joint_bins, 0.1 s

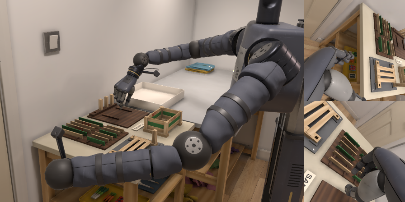R joints 62 55 -73 95 88 -47 -39, 566 -221 114, 17 -6 -98, 39 92 1, 14, tips 15 27 124, 15 67 125, 6 44 74, -10 40 66, -21 39 59. L joints 45 36 -27 42 103 -91 7, 567 279 112, -50 -83 -26, -81 33 49, 96, tips 15 12 123, 21 -106 124, 4 -106 125, -13 -107 122, -28 -104 102. Torso joints 685. Camera 314 1068 609, 9 -94 -34, -99 -11 4

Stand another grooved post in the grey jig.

130 125 130 111 137 126 109 36 128 128 128 128 128 128 128 128 128 128 128 128 128 128 128 128 128 128 129 128 128 128 255 128 128 128 128 128 128 128 128 128 128 128 128 128 128 128 127
